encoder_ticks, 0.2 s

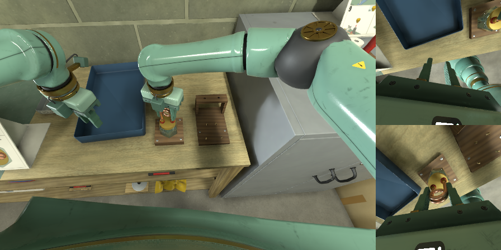R joints 94 -10 -109 70 120 -85 118, 437 106 123, 0 0 -100, -24 -97 0, 40. L joints 67 70 -66 130 119 -115 78, 353 298 189, 0 0 -100, -31 -95 0, 30. Torso joints 374. Base. Camera 122 6 576, 52 5 -85, 9 -100 0
3117,1931,807,2839,3414,1077,3388,40,2809,2844,1299,3528,3407,736,2935,30,374,0,0,2048

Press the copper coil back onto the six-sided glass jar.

3110,1930,805,2835,3407,1082,3386,30,2809,2843,1298,3528,3407,736,2935,30,374,0,0,2048
